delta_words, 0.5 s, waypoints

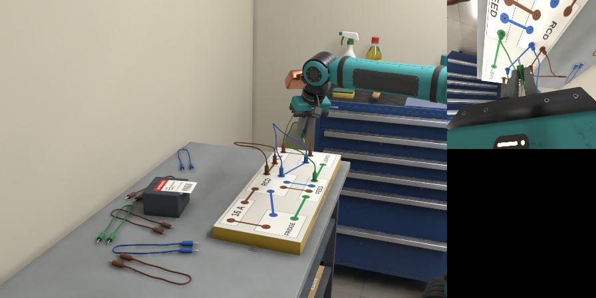R 243 500 1466, -14 94 31, -97 -6 -25, 12. Base. Camera 703, 0 35 94, 100 1 0

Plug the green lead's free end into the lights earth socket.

R right 77 down 19 away 83 tipaway 22 ccw 22 tipleft 10 close 12 B500500500
